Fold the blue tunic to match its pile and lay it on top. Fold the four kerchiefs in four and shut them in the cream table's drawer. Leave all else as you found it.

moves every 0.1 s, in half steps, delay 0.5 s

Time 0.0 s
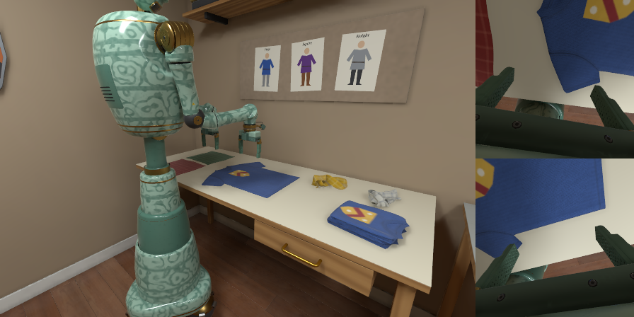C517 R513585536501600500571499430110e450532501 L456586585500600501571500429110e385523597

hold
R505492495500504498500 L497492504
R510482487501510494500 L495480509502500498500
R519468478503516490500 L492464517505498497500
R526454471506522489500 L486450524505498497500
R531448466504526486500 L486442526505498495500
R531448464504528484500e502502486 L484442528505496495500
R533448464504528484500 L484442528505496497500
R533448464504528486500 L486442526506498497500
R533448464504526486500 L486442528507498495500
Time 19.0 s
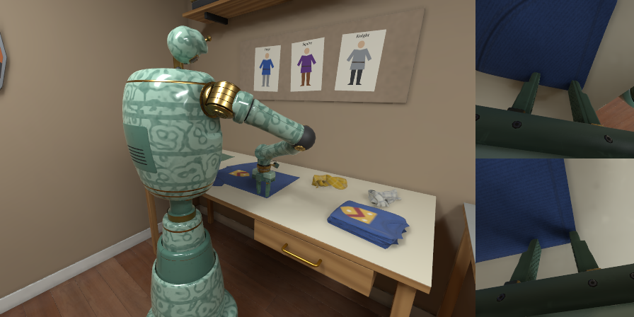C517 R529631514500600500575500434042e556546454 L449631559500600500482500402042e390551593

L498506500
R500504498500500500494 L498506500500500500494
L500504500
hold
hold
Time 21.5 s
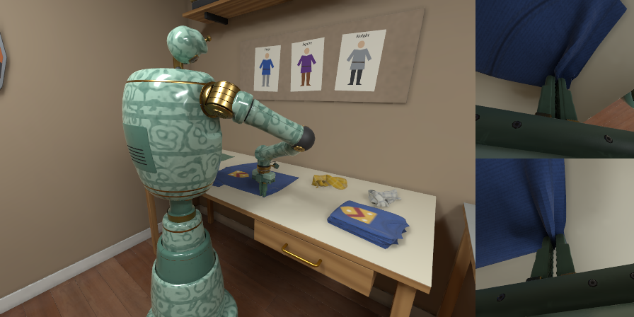C517 R529632514500600500575500434006e556546454 L449632559500600500481500402003e390551593

L498506500
R500504498
hold
L498504500
R500506498
hold
hold
R500504498
L498506500
hold
R500506498
L498504500
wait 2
R500504498 L498506500
hold
L498504500
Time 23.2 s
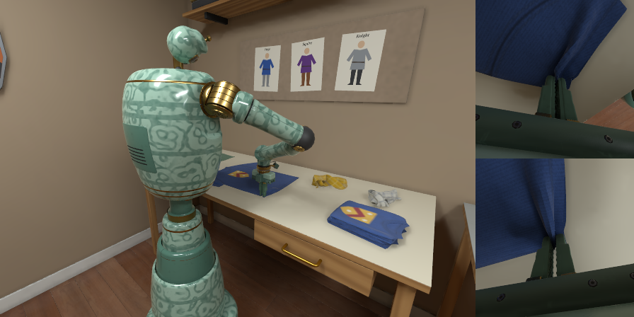C517 R529632514500600500575500434006e556546454 L449632559500600500481500402003e390551593

hold
R500506498
hold
L498506500
R500504498
hold
L498504500
R500506498
hold
hold
R500504498 L498506500
hold
hold
R500506498 L498504500
hold
hold
R500504498
L498506500
hold
R500506498
L498504500
hold
hold
R500504498 L498506500
hold
L498504500
hold
R500506498
hold
L498506500
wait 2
R500498498 L502492502
R500490500 L503476505
R500478500500500500495 L507456507
R500468500 L509442509
R502466500 L509438509500498500500
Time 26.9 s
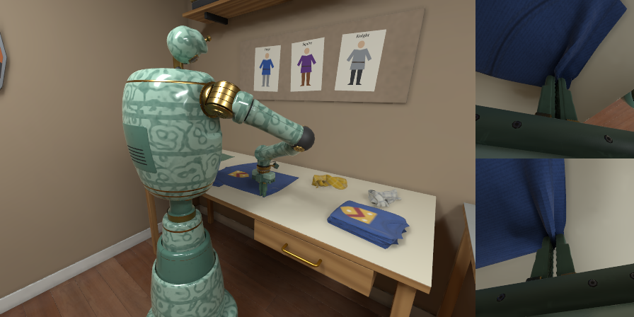C517 R529632514500600500575500434006e556546454 L449632559500600500481500402003e390551593

R502466502 L510438512
R502468502 L511438510498500502500
R502466502 L511436510
R502460500502502500500 L510438512500500500500
R502452500502500498500 L512438514502500498500
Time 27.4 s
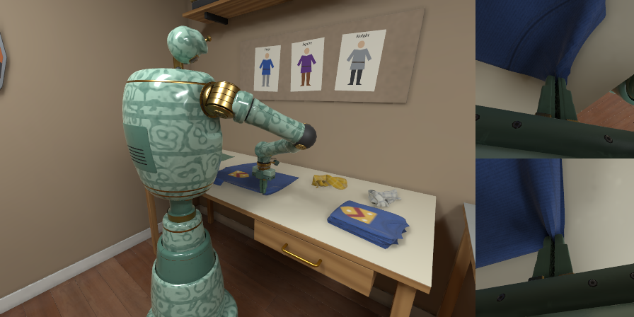C517 R529627514500600500575500434003e557544454 L451622561500600500481500402003e390547595

R500450502503500496500 L512438514505500497500
R502450502503500496500 L514438514
R502452500502500498500 L514440514502500498500
R502452500502500498500 L514438514503500496500
R502450502503500496500 L512438514505500497500
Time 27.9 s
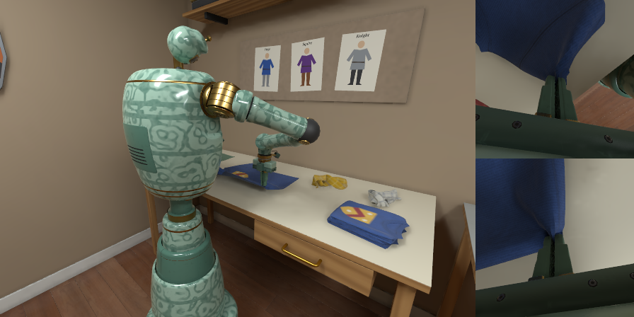C517 R530615514500600501575501434003e560538452 L454603564501600500481500402003e392536600

R500448502503500496500 L512438512
R500450502503500496500 L512438514502500498500
R502454500 L512440514505500497500
R502462500502500498500 L510452512
R500472500 L507466507
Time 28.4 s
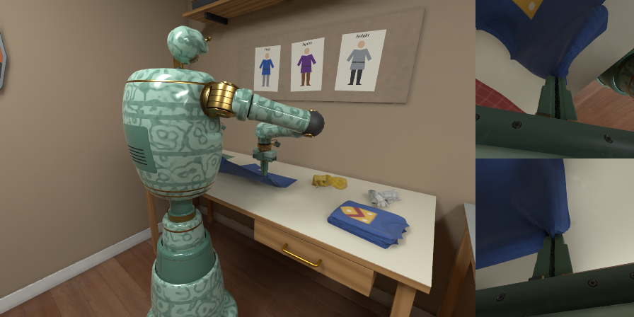C517 R530602515503600504575500434003e562531451 L458586569504600504482504402003e393525603

R500486500 L504482503
hold
hold
hold
hold
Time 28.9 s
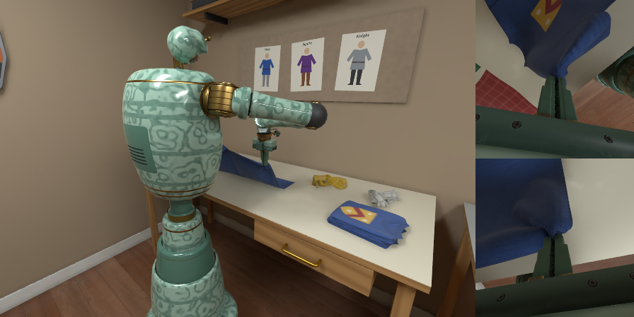C517 R531590515505600507575500434003e563525450 L461572572505600506482507402003e394516604

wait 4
R500484500502500498500 L500484502502498498500
R500466500505500497500 L500466502505498495500
R500448498505500495500 L500448500507500493500
R500436498507502493500 L502438502509500493500
R502432500507502491500 L501430504509500493500
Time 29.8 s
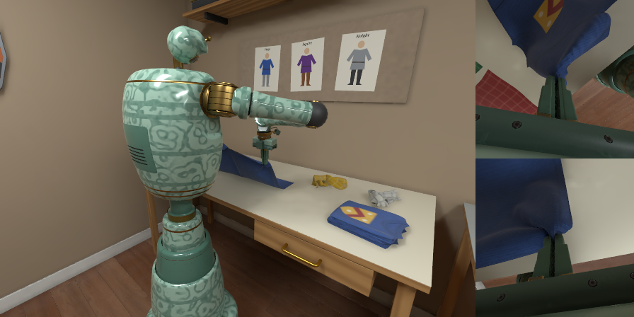C517 R531590515505600507575500434003e564524450 L461571572505600506482507402003e395515604

R500432500507500491500 L502430502509500493500
R500430500507500493500 L502430502509500493500
R500430500507500493500 L502430502509500493500
R500432500509500493500 L502430502509500493500
R500432500509500491500 L502430502509500493500
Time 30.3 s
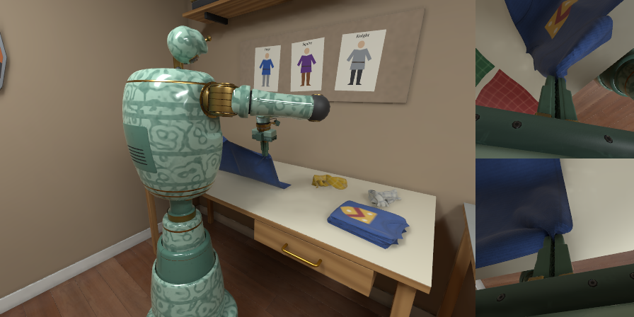C517 R531576515511599513575500434003e565516449 L461557573511599512483514403003e393506604

R500430500507500491500 L504432503509500493500
R500430500507500493500 L503430505509500491500
R500432500507500493500 L501430504509500491500e491468491
R500430500509500491500 L502430502509500493500
R500430500509500491500 L502430502509500493500
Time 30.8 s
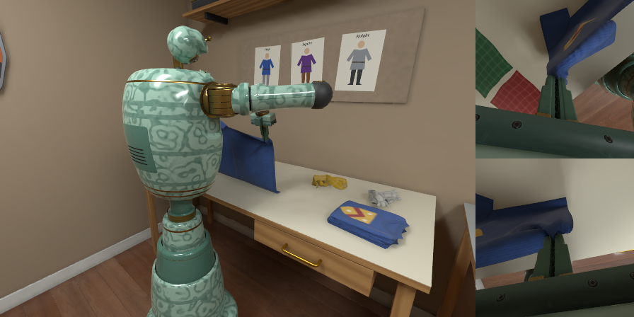C517 R531559515517596520575501434003e565507447 L462540573517597520484523404003e392495602

R502432498507500493500 L502432502509500491500
R500444500505500495500 L502444502507500493500
R500462500505502497500 L502460502505500497500
R500480500 L500480502
R500494500500500498500 L500494500502500498500
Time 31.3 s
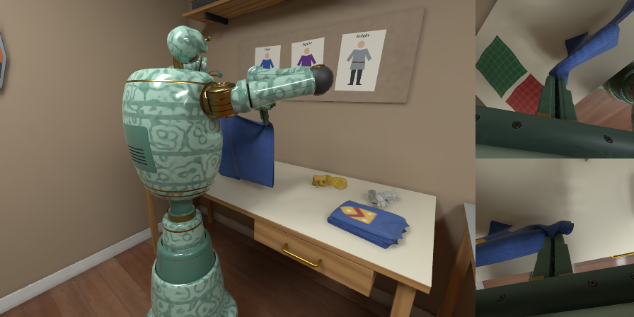C517 R531539516524593528575500434003e563496445 L463521574524593528486531406003e391485599

hold
hold
hold
hold
B496500500
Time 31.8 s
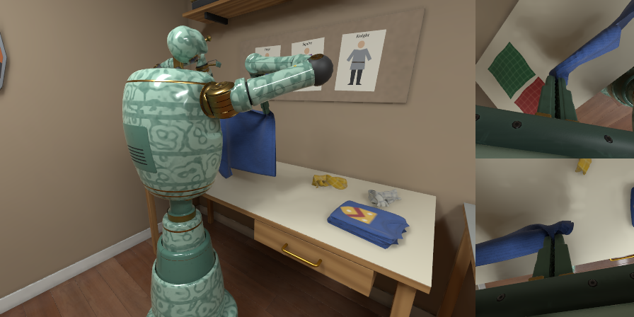C517 R531528515528591532575500434003e561488443 L463510575528591531487536408003e389478596

B486500500
B473500500
B460500500
B450500499
B443500499
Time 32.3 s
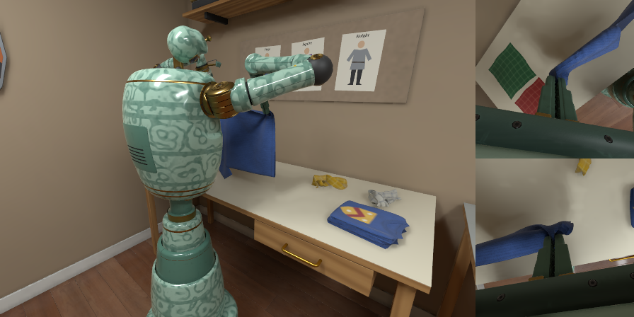C517 R531529516528591531575500434003e561488443 L463510575528590532487537408003e389478596

B440500500
B439500500
B442500500
B448500500
B457500500
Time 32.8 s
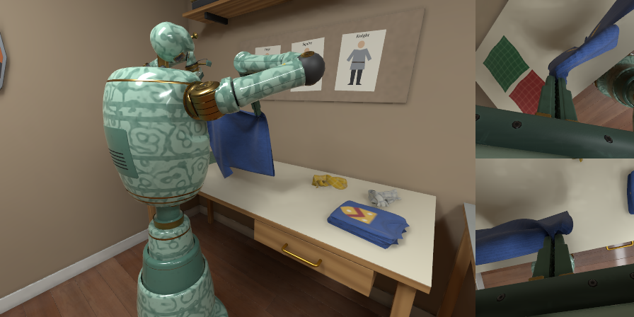C517 R518529500528591531575500434003e550488431 L450510560528591532487537408003e378478583

B469500499
B482500499
hold
hold
R504500503
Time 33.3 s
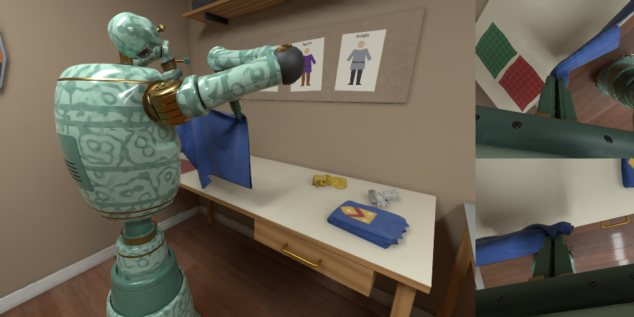C517 R495528475528590532575500434003e526488403 L428510534529590532487537408003e354478556

hold
hold
hold
hold
hold
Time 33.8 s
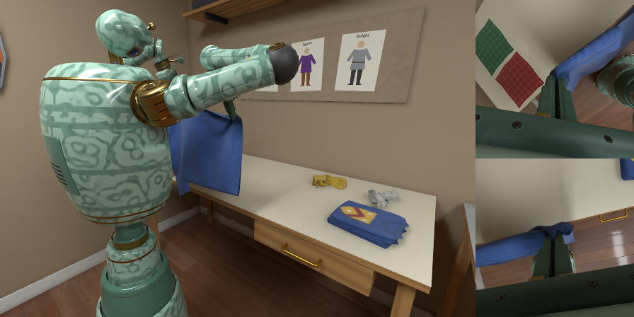C517 R493529472528591531575500434003e523488400 L426510532528591532487536408003e351478553

hold
hold
hold
hold
hold
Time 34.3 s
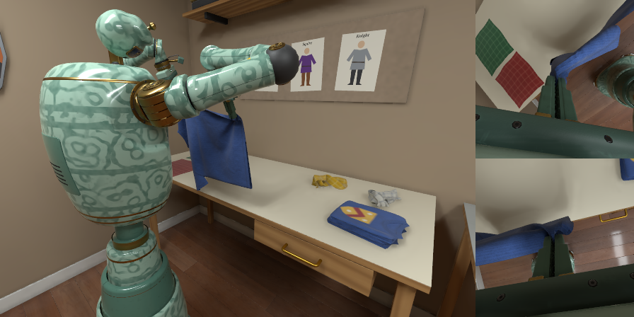C517 R493528472528591531575500434003e523488400 L426510532528591532487537408003e351478553

hold
hold
hold
hold
hold
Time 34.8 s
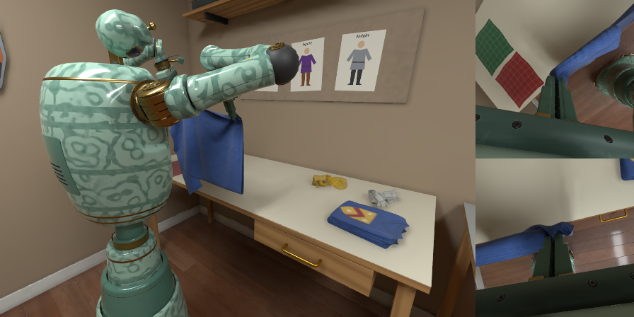C517 R493528472528591531575500434003e523488400 L426510531528590532487537408003e351478553

hold
hold
hold
hold
hold
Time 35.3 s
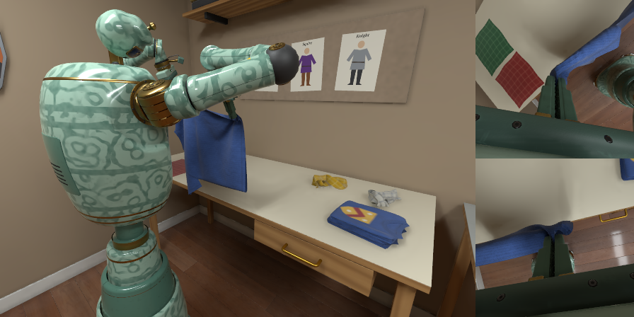C517 R493528472528591531575500434003e523488400 L426510531528590532487537408003e351478553

hold
hold
hold
hold
hold
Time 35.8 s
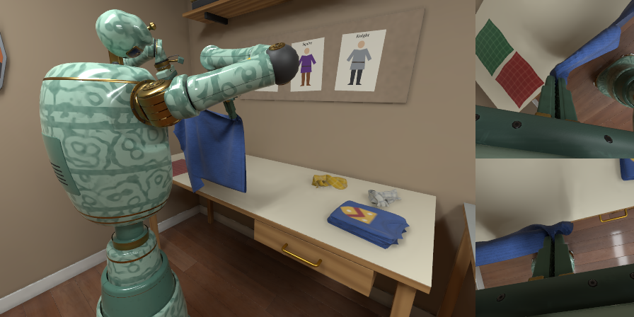C517 R493528472528591531575500434003e523488400 L426510531528590532487537408003e351478553

hold
hold
hold
hold
hold
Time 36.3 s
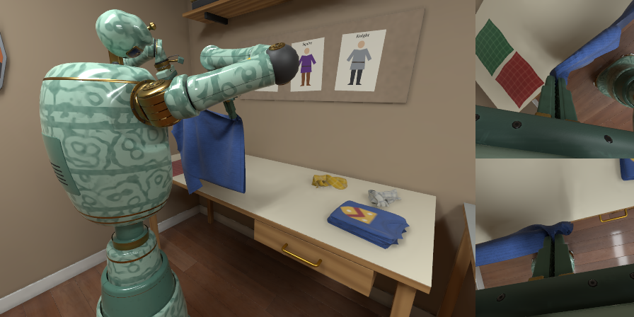C517 R493528472528591531575500434003e523488400 L426510531528590532487537408003e351478553

hold
hold
hold
hold
hold
